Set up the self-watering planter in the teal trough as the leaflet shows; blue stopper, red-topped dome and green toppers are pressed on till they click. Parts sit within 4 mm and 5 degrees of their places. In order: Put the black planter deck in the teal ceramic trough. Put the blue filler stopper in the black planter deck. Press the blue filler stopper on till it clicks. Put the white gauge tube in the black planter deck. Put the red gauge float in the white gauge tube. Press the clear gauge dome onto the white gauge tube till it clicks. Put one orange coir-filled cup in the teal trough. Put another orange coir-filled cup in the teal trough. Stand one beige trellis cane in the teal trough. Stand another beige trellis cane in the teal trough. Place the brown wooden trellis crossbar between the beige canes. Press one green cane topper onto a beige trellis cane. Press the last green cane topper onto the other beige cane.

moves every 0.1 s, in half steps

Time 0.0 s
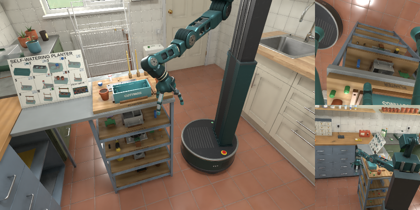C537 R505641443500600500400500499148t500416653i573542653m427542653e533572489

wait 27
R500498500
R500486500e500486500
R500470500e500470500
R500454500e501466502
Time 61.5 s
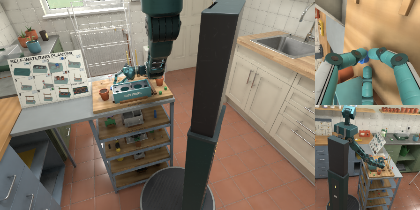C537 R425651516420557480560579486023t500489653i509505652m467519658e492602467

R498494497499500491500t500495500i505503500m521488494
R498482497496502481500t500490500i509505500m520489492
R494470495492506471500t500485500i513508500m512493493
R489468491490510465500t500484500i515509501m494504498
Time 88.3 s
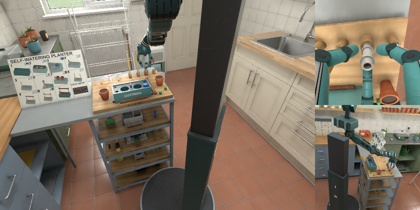C537 R473637555500600500595500467035t500474652i522513653m478513652e495566485

hold
Rt500501500i498499500m501500500
Rt500504500i495497500m504498500
hold
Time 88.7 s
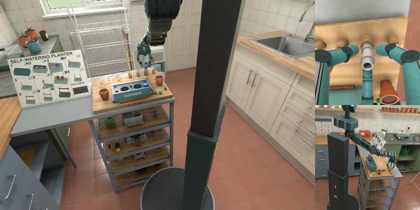C537 R473637555500600500595500467033t500475652i521512653m478512652e495566484

Rt500504500i495497499m504498500
Rt500504500i495497499m504498500
Rt500504500i495497500m504498500
Rt500504500m504498500
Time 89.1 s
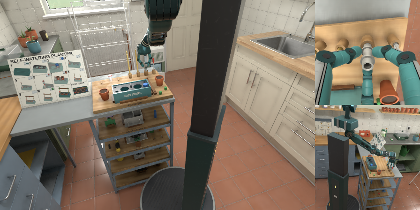C537 R473637555500600500595500467021t500481652i515509652m483510652e496566484

Rt500504500i496498500m504498500
Rt500504500i496497500m504498500
Rt500504500i495497500m504498500
Rt500504498i494497497m506497497
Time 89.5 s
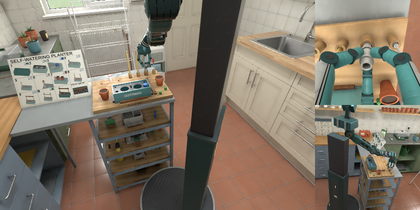C537 R473637555500600500595500467014t500484653i512507653m486508653e496566484

Rt500510495i487492491m513492492
R499500498t500515491i480489485m520488486
R499484498
R500466500i482489488m518489488
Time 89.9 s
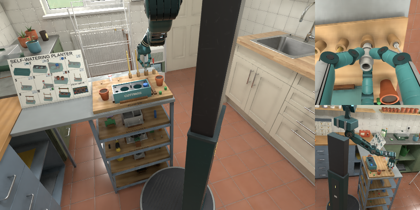C537 R473636554500600500595500467011t500485652i511506652m487507652e495566484

R500454500
R502450499
R511456478
R529468451500502503500
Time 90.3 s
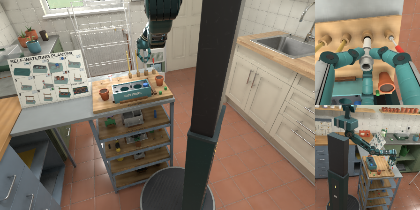C537 R474627553500600501595500467011t500485651i511506652m487507652e496570482

R524478420500504503500
R493476395
R458476381499500498500
R433476381
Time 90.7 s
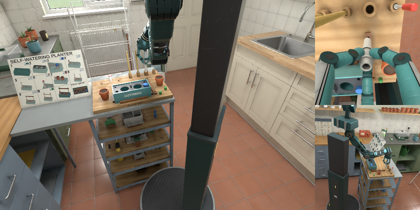C537 R474621534499600501594502466011t500485651i511506652m487507652e497586466

R422478386
R419480388
R419482388497498500500
R419484388
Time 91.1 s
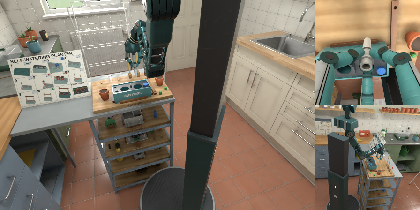C537 R458617511500600501594501467011t500485651i511506652m487507652e491595451

R419492391
R418502389
R423510393
R431514404
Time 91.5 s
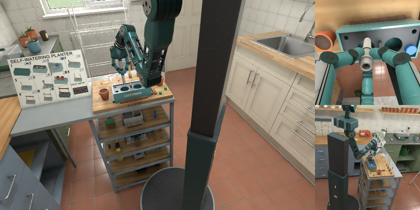C537 R442617489500600501594500467011t500485651i511506652m487507652e486599438

R446514423
R463512448
R479508471
R492506489
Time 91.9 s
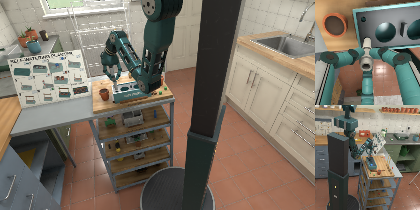C537 R433619477500600501594500467011t500485651i511506652m487507652e486601431

hold
hold
R500500500499498498500
hold
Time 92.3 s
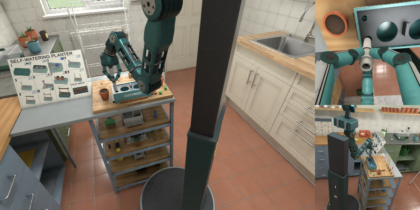C537 R433620476500600500594500467011t500485651i511506652m487507652e486601431

R498498501
hold
hold
hold
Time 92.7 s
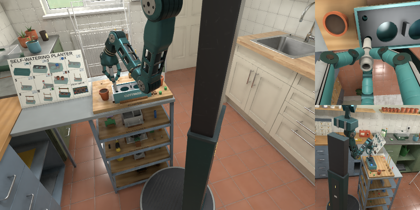C537 R433619476501600500595500468011t500485651i511506652m487507652e485601431

R502504499
R503510500
R503512500
R503512500
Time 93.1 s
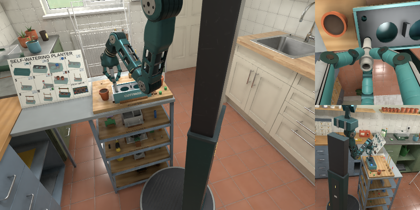C537 R433621476501600500595499468011t500485651i511506652m487507652e486601431

R500512500
R500512500
R500508500
Ri483489488m518488488
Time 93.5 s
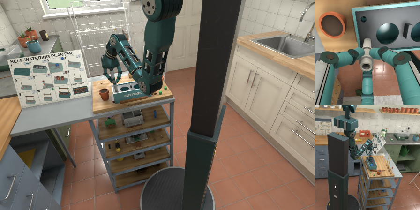C537 R434623476501600500595500468011t500485651i511506652m487507652e487601430

Ri483489488m518488488
Rm518488488
Ri482489488m518488488
R500514500i482489488m518488488
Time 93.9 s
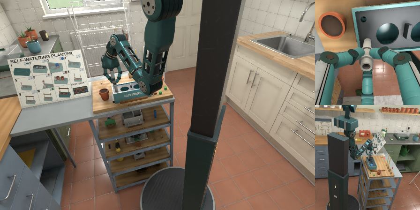C537 R434623476500600500595500468011t500485651i511506652m487507652e487601430

R500532500i482489488m518488488
R502544499i483489488m518488488
R503546500i483489488m518488488
R503538500i483489488m518488488
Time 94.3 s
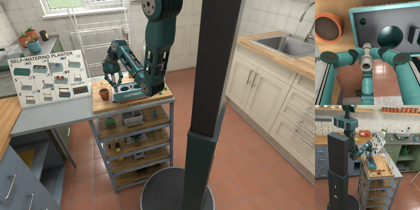C537 R434631476501600500595499468011t500485651i511506652m487507652e490602427

R500526500i483489488m518488488
R500514500i483489488m518488488
R500506500i483489488m518488488
Ri482489488m518488488
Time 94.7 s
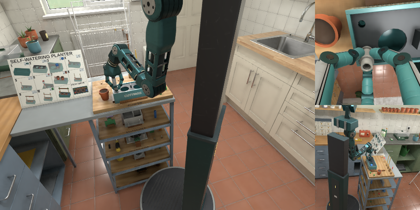C537 R434635476500600500595500468011t500485651i511506652m487507652e491603426

Ri482489489m518488488
Ri482489489m518488488
Rt500511495i487491492m514491492
Rt500504499i495497498m505497498
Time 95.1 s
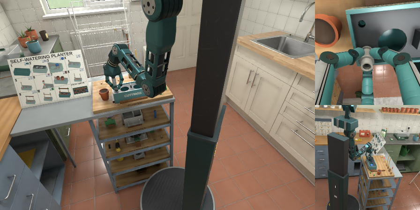C537 R434635476500600500595500468011t500485651i511506652m487507652e491603426

R500500500t500499500i500500499m499500500
Rt500499500i501501500
Rt500498499i501501499m499501499
Rt500498500i502501500m498501500
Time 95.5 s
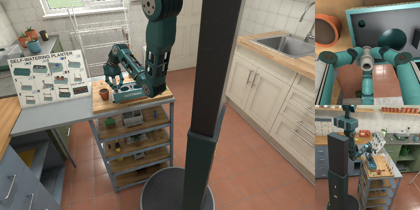C537 R434635476500600500595500468016t500483652i513507652m486508652e491603426

Rt500494500i506504500m495503500
Rt500492500i509505500m493504500
R500494500t500494500m494503500
R500474500t500497501i504503501
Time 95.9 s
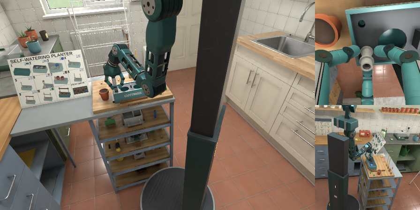C537 R434634476501600500595499468031t500476652i520512652m480512652e491603426

R503452505
R517440525500502500500m499500501
R536442548
R558460579500504500500
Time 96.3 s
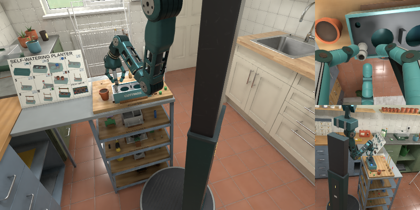C537 R437624481500600500594500467034t500475653i522513653m478513653e488601431

R573482605500506500500
R583494618500506500500
R584496620500506500500
R580496617
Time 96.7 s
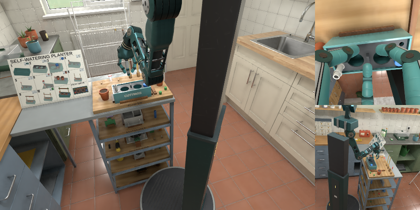C537 R453621504500600500593500463034t500475653i522513653m478513653e490597444

R580496617502506499500
R581494616502506499500
R581494616502506499500
R581492619502506499500
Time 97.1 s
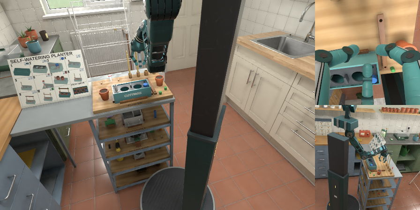C537 R469620528500600500592500460034t500475653i522513653m478513653e495589461

R578494619502506499500
R570494614
R560494607503504500500
R544506584503504500500
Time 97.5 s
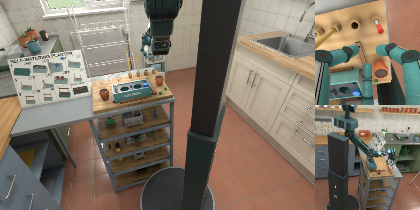C537 R484619551500600499590500457034t500475653i522513653m478513653e501573479

R526524555
R511536526502502499500
R501534509
R497524500
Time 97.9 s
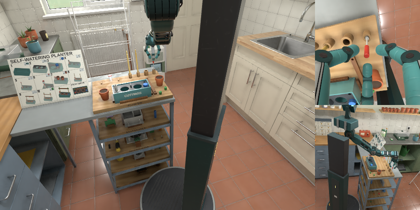C537 R488625559500600500589500455034t500475653i522513653m478513653e503565485

R497510500
hold
hold
hold
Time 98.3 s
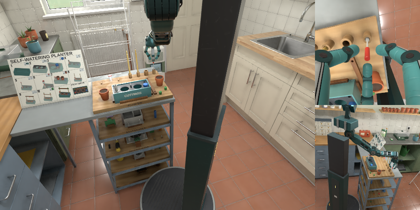C537 R488626559500600500589500455034t500475653i522513653m478513653e503565485

Rt500502500i498499500m502499500
Rt500506500i495497500m505497500
hold
Rt500506500i495497500m505497500
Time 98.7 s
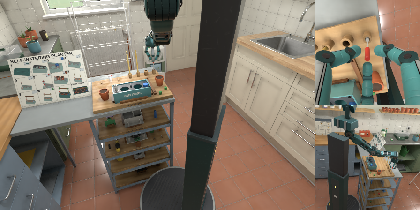C537 R487626559500600500589500455025t500480653i518511653m481511653e503566485

Rt500506500i495497500m505497500
Rt500506500i495497500m505497500
Rt500506500i495497500m505497500
Rt500506500i495497500m505497500
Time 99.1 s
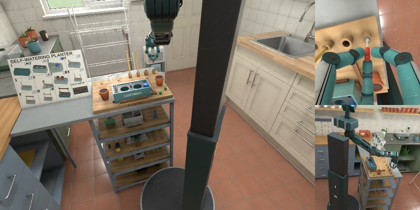C537 R488626559500600500589500455012t500487653i513507653m487508653e503566485

Rt500506500i495497500m505497500
Rt500506499i494497499m506497499
Rt500503498i494497497m505497497
Rt500507495i489494493m511494493
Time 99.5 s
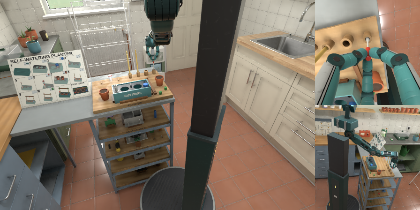C537 R488626559500600500589500455006t500490653i510506654m489506654e503566485

Rt500511493i485491489m515491489
R500484500i486492491m515492491
R500464500
R500448500t500510495
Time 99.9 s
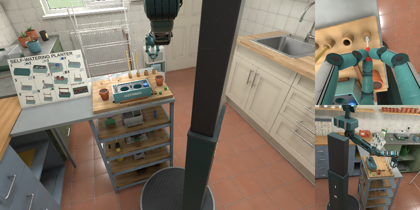C537 R488623559500600500589500455005t500491652i510506652m490506652e503566485

R498444497
R480450472
R458460439
R440468410
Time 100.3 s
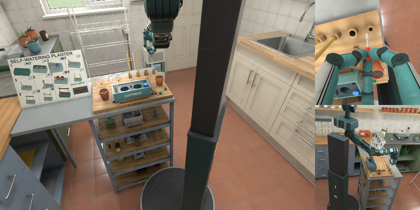C537 R484613554500600501589501455005t500491652i510506652m490506653e501571481

R424470387
R411472369500502503500
R401474352
R394472342
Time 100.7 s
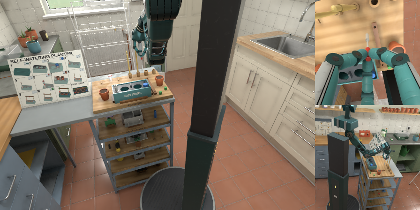C537 R467606528499600502589502454005t500491652i510506652m490506653e493586465

R390470336500500503500
R387468332502500503500
R395470337
R407470346500500503500
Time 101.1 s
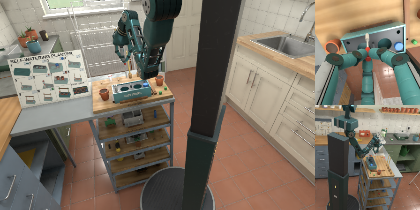C537 R445600495497600504589504454005t500491652i510506652m490506653e483594448

R428480377
R455492414497498500500
R478498454
R492500481
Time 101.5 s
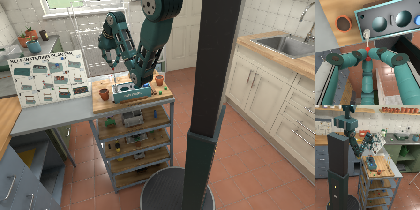C537 R435597476497600504589504455005t500491652i510506652m490506653e477596440

hold
R500502500498498501500
R500500500
hold
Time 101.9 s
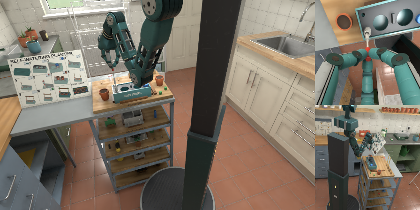C537 R435598475497600503590504456005t500491652i510506652m490506653e477596440

hold
hold
hold
R498504501
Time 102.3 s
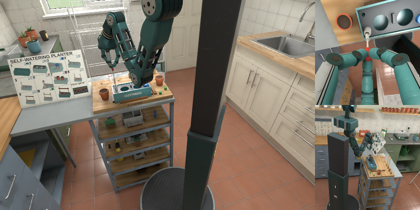C537 R435597475497600503590504456005t500491652i510506652m490506653e477596440

R498508501
R500512500
R502512499
R500512500
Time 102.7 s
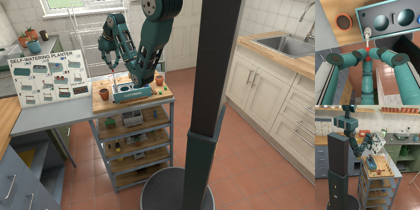C537 R435599475497600503590504456005t500491652i510506652m490506653e478597439

R500512500
hold
hold
hold
